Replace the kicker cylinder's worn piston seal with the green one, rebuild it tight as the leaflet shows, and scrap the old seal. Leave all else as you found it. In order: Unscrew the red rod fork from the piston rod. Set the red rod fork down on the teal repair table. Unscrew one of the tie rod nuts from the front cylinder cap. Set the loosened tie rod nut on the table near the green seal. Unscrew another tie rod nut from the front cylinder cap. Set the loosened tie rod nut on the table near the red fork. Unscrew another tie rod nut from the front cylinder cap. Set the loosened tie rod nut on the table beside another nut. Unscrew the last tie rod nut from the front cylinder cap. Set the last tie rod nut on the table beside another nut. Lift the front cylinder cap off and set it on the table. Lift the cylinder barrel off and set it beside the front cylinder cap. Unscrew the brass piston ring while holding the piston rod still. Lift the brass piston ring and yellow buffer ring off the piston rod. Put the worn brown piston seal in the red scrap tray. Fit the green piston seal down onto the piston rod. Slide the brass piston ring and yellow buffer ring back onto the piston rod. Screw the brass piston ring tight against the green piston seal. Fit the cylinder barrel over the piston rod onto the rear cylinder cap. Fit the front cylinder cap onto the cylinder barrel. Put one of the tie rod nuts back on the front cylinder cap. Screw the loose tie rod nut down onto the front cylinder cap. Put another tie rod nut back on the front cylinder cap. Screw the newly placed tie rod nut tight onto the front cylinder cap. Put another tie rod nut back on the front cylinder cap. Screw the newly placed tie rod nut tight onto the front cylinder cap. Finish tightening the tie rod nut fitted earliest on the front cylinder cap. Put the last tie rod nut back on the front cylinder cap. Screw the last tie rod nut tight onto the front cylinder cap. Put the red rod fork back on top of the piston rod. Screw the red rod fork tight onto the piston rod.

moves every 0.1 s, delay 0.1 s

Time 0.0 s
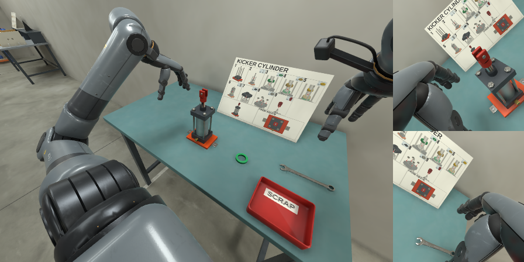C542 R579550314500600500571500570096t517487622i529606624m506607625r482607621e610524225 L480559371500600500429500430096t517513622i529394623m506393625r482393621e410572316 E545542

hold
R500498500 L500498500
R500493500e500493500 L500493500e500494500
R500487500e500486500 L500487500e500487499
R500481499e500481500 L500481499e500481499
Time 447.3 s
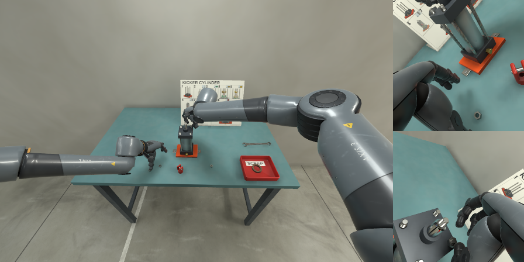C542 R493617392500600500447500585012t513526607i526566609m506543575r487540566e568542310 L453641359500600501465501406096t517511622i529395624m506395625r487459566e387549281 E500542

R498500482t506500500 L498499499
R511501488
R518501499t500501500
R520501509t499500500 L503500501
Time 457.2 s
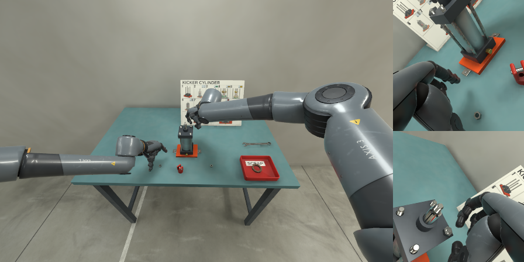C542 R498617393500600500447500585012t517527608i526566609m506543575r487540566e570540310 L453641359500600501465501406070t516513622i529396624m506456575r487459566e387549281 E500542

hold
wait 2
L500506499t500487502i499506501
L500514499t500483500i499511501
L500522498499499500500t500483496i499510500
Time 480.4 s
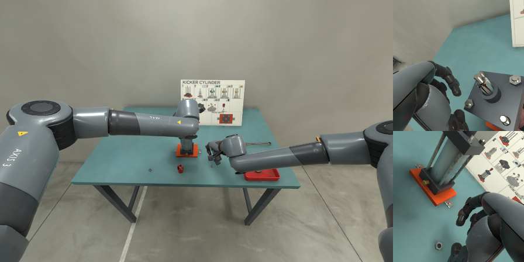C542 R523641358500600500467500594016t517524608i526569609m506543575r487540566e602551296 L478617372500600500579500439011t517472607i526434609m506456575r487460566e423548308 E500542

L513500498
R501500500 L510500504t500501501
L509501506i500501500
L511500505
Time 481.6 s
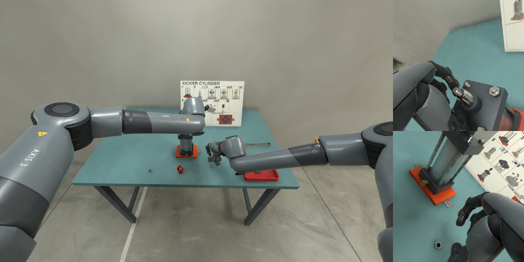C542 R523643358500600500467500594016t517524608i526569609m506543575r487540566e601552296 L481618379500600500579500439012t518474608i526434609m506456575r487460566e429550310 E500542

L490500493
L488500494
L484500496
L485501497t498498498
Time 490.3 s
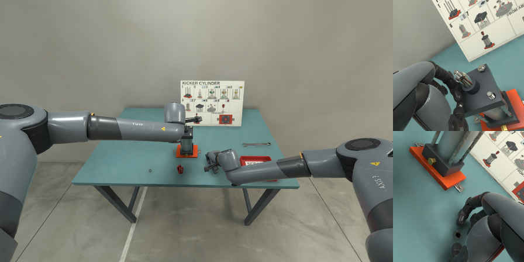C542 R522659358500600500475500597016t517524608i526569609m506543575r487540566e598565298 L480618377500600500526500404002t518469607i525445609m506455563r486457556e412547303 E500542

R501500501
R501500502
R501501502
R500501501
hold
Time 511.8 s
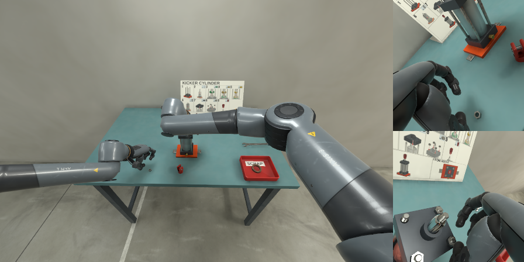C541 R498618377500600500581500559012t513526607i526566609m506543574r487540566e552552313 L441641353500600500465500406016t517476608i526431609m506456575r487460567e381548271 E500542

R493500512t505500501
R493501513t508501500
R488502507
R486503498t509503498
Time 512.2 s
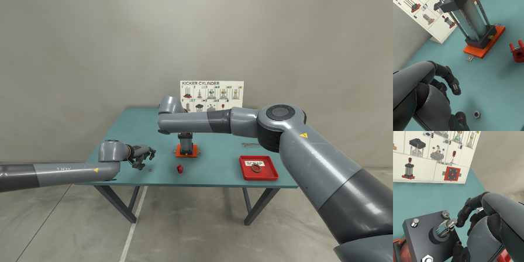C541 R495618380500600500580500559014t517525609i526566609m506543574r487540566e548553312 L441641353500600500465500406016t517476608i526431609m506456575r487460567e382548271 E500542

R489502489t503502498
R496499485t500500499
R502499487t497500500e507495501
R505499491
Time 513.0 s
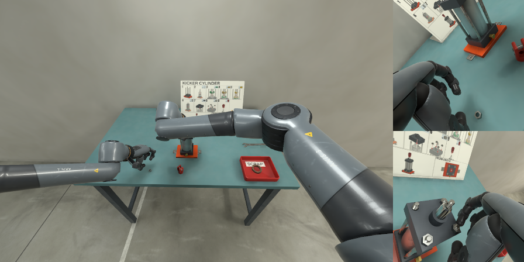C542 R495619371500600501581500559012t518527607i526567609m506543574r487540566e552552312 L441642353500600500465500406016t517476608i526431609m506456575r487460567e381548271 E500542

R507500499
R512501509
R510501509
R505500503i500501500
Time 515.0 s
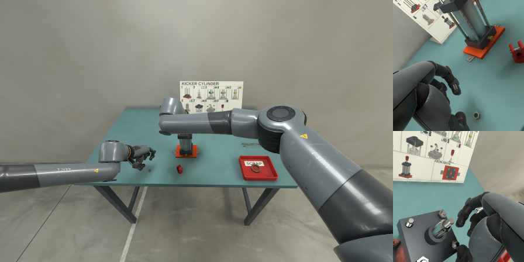C541 R496619379501600500580500560012t507526608i526566608m506543574r487540566e548553313 L440641353499600501465500406016t517476608i526431609m506456575r487460567e380548272 E500542

R480501495t516500500
R489502489t506501500e498495499 L497502501
R501499488t498501500e506494501 L501499499
R509498489t496500500i500500501e512498501
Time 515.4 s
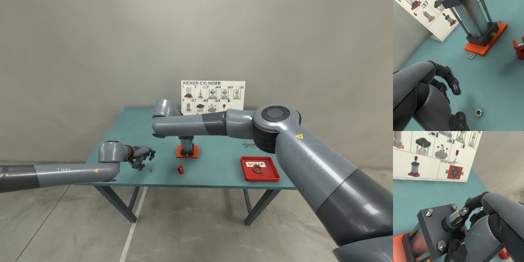C542 R492619375500600501581499559012t521527608i526566608m506543574r487540566e548552311 L441642353500600500465500406016t517476608i526431609m506456575r487460567e382548271 E500542

R512499491e514500502 L504499500
R511502489i500498500e513499502 L502500501
R509501485t499500500
R506499488i500497499
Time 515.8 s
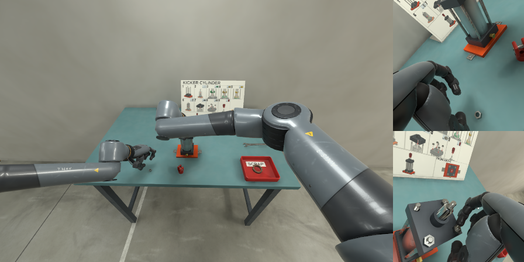C542 R495618371500600501581500559012t518527607i526567609m506543574r487540566e553551312 L441642353500600500465500406016t517476608i526431609m506456575r487460567e382548271 E500542

R508500499i500498499
R510500509 L498501500
R507501508i500501500
R504500503
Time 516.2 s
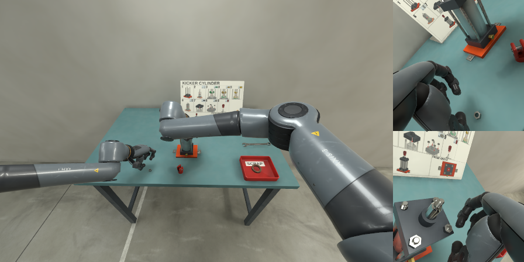C542 R498619372500600500581500559011t517527608i526565609m506543574r487540566e556551312 L441642353500600500465500406016t517476608i526431609m506456575r487460567e382548271 E500542

hold
hold
hold
hold
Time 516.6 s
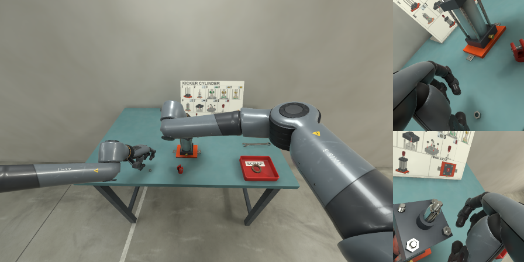C542 R499618372500600501581500559012t517527608i526566609m506543574r487540566e556551312 L441642353500600500465500406016t517476608i526431609m506456575r487460567e381548271 E500542

R497499504
R494498507
R493499508
R494501506
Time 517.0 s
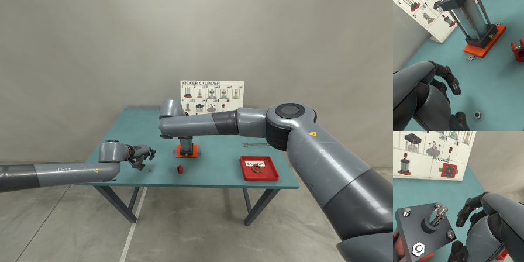C542 R497618375500600500581500559012t517527608i526566609m506543574r487540566e552552312 L441642353500600500465500406016t517476608i526431609m506456575r487460567e381548271 E500542

R497501504
hold
hold
hold
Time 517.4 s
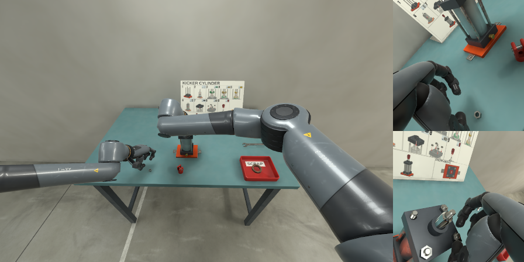C542 R496618376500600500581500559012t517527608i526566609m506543574r487540566e551552312 L441642353500600500465500406016t517476608i526431609m506456575r487460567e381548271 E500542

hold
Rt500503500i500498500
Rt500505500i500495500
hold
Ri500495500
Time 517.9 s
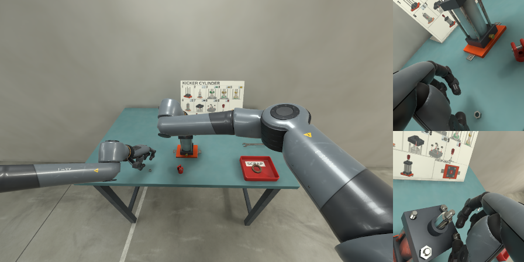C542 R496618376500600500581500559006t517530608i525562609m506543574r487540566e551552312 L441642353500600500465500406016t517476608i526431609m506456575r487460567e382548271 E500542

Rt500497500i500495500
Ri500495500
Ri500495500
Ri499495500
Ri499495500
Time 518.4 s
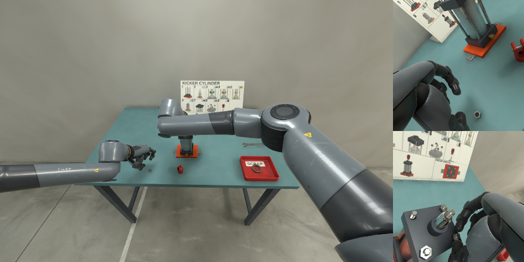C542 R496618376500600500581500559006t517528608i525556609m506543574r487540566e551552312 L441642353500600500465500406016t517476608i526431609m506456575r487460567e381548271 E500542

Ri499495500
Rt501504499i500497498
Rt501510496i499493494m500500497r500500497
Rt502516493i499488490
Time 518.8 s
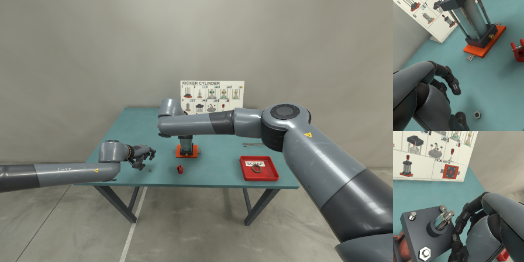C542 R496618376500600500581500559003t517529608i524553609m506543574r487540566e551552312 L441642353500600500465500406016t517476608i526431609m506456575r487460567e381548271 E500542

Rt502515493i499487490m500500497r500500497
Rt502516493i499483489m500500497r500500497
Rm500500497r500500497
Rm500500497r500500497
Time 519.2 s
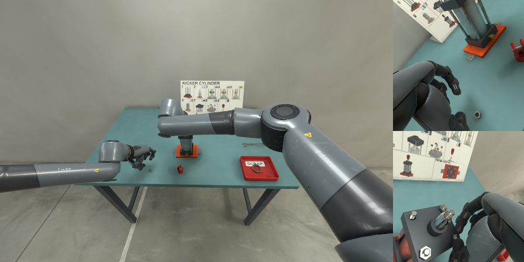C542 R496618376500600501581500559002t517531607i525554609m506543570r487540562e551552312 L441642353500600500465500406016t517476608i526431609m506456575r487460567e381548271 E500542

Ri499483488m500500497r500500497
hold
R499501499500502500500t503517492m500500497r500501498
R499502499500511500500
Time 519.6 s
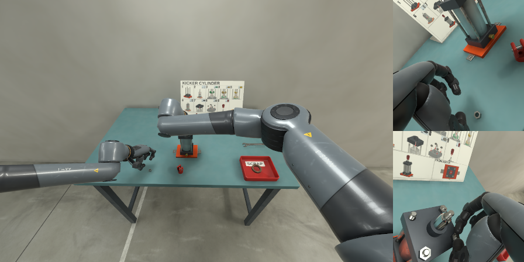C542 R496618376500600501581500559002t517531607i524553610m506543567r487540559e551552312 L441642353500600500465500406016t517476608i526431609m506456575r487460567e381548271 E500542

R499501499500521500500
R499501498500525500500m500501498r500501499
R498502498500526500500
R498501499500527500500e466506490
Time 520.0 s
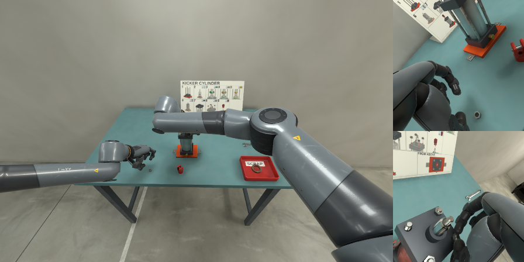C542 R496618376500600501595500532002t515531607i524553610m506544564r487542557e541555310 L441642353500600500465500406016t517476608i526431609m506456575r487460567e382548271 E500542

R498501498500525500500
R498501499500516500500
R499502499
hold
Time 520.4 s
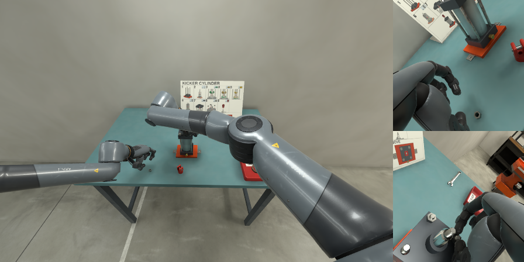C542 R496618375500600500600500504002t513531607i524554610m506545563r487542557e531557307 L441642353500600500465500406016t517476608i526431609m506456575r487460567e382548271 E500542

hold
R499501499t504509496i499491494
Rt500501500i500499500
R499500499t500499500i500501500
R499500499500499500500t500498500i500502500
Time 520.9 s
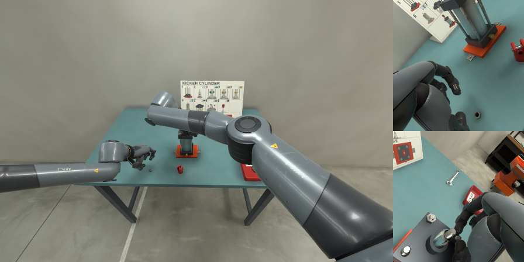C542 R496618375500600501600500504002t513531608i524554610m506545563r487542557e531557307 L441642353500600500465500406016t517476608i526431609m506456575r487460567e381548271 E500542

R499500499500495500500t500497500i500503500
R500500500500491500500t500496500i500503500
R501500500500484500500t502493500i501512499m500499504r500499504
R501500500500477500500t503495500i501513498m500499507r500499505
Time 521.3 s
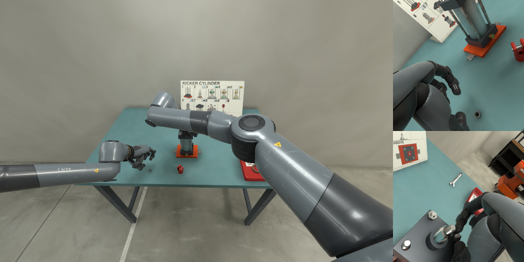C542 R495618375500600501599500514007t513528607i525557610m506544563r487542557e537556309 L441642353500600500465500406016t517476608i526431609m506456575r487460567e382548271 E500542

R501500500500474500500t503499500i501508499m500498507r500499505e531488507
R501500500500474500500t502502500i500501500m500500506r500499505
R500499500500478500500m500501505r500499505
R500500500500483500500
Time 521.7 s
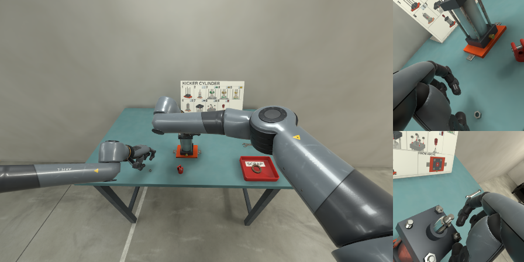C542 R496619375500600501587500550013t516525607i526567609m506543572r487540564e548552312 L441642353500600500465500406016t517476608i526431609m506456575r487460567e381548271 E500542

R500500500500491500500t501501500
hold
hold
hold
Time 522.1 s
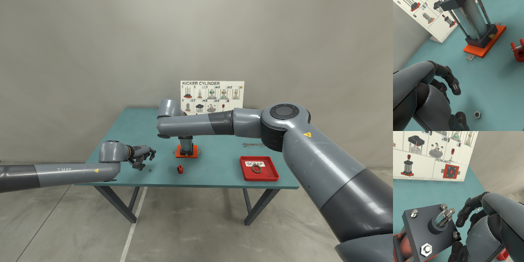C542 R496619375500600501581500559012t517527607i526566609m506544574r487540567e551552312 L441642353500600500465500406016t517476608i526431609m506456575r487460567e382548271 E500542

hold
R500492500
R501484501500498500500
R503482504500489500500
R506486506500479500500
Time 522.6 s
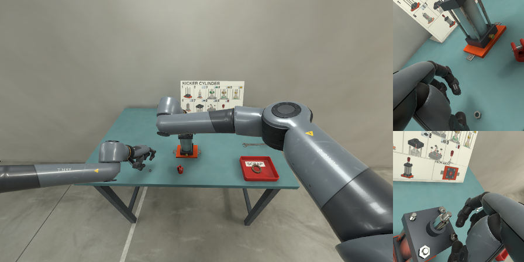C542 R496614376500600501579500562012t517527607i526566609m506544574r487540567e554549312 L441642353500600500465500406016t517476608i526431609m506456575r487460567e382548271 E500542

R507491508500474500500
R507494509500473500500e527490498
R505497509500472500500e526491497
R503497509500472501500e526494496
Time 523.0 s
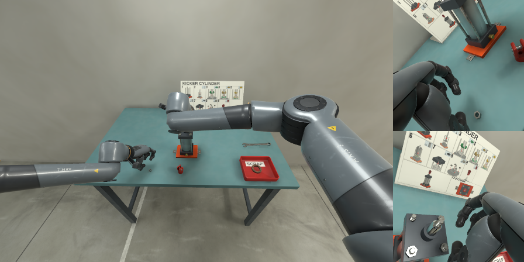C542 R498610379500600501550499587012t517527607i526566609m506544574r487540567e565545312 L441642353500600500465500406016t517476608i526431609m506456575r487460567e381548271 E500542

R503499509500473501500
R502500510500473500500
R501500510500473500500
R500500511500473501500
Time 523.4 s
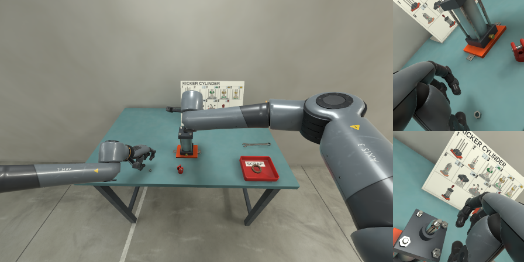C542 R499610384501600501510499599012t517527607i526566609m506544574r487540567e573545310 L441642353500600500465500406016t517476608i526431609m506456575r487460567e381548271 E500542

R498502511500473501500e510499497
R497502511500473501500
R496502510500474501500
R496502509500476501500
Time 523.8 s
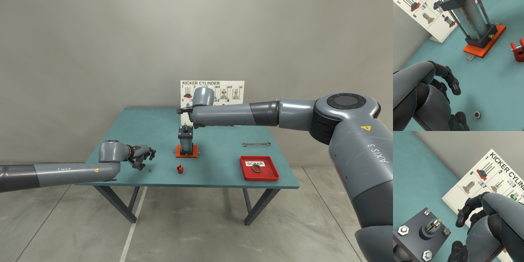C542 R498610388500600500470500595012t517527607i526566609m506544574r487540567e576545309 L441642353500600500465500406016t517476608i526431609m506456575r487460567e381548271 E500542

R497503507500481500500
R498502505500487500500
R498500502500493500500
hold
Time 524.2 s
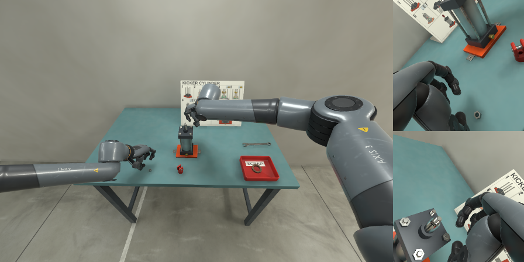C542 R497611391500600500447500585012t517527607i526566609m506544574r487540567e575546310 L441642353500600500465500406016t517476608i526431609m506456575r487460567e381548271 E500542

R501500500
hold
hold
hold
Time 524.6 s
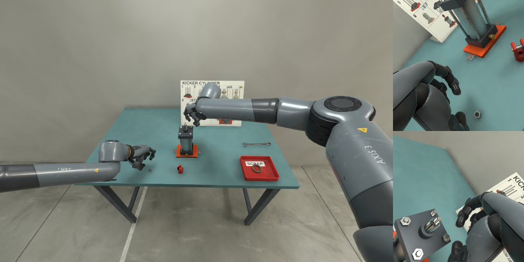C542 R497611391500600500447500585012t517527607i526566609m506544574r487540567e575546310 L441642353500600500465500406016t517476608i526431609m506456575r487460567e381548271 E500542

hold
hold
R501500500
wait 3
R496506498
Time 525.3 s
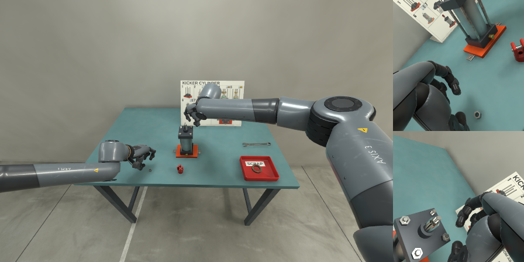C542 R497611391500600500447500585012t517527607i526566609m506544574r487540567e575546310 L441642353500600500465500406016t517476608i526431609m506456575r487460567e381548271 E500542

R492513496
R491516495500500501500e494504502
R492514496e497504501
R495510497
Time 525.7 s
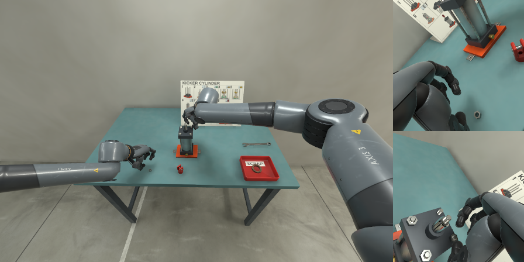C542 R494617389500600500447500585012t517527607i526566609m506544574r487540567e573548310 L441642353500600500465500406016t517476608i526431609m506456575r487460567e382548271 E500542

R498508499
hold
hold
hold
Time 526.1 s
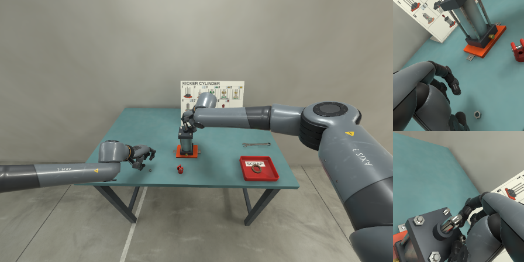C542 R493619389499600500447499585012t517527607i526566609m506544574r487540567e573550311 L441642353500600500465500406016t517476608i526431609m506456575r487460567e381548271 E500542

R505500502
R508498506
R507498512
R503498515
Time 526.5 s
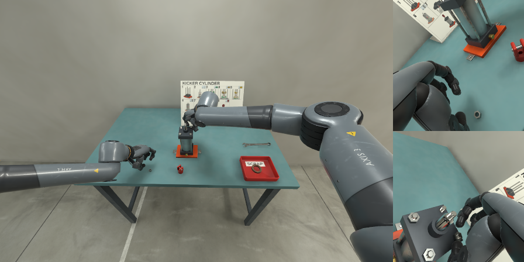C542 R496619392499600500447500585012t517527607i526566609m506544574r487540567e573550310 L441642353500600500465500406016t517476608i526431609m506456575r487460567e381548271 E500542

R497499508
R493500499
R492499494
R489500492
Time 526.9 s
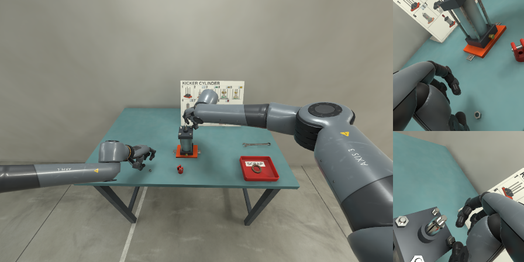C542 R494619393500600500447500585013t515526607i526566609m506544574r487540567e571550311 L441642353500600500465500406016t517476608i526431609m506456575r487460567e381548271 E500542

R486500493
R485500493t505501500
R489500488t507502500 L497500499
R498501485t507503499 L496501500
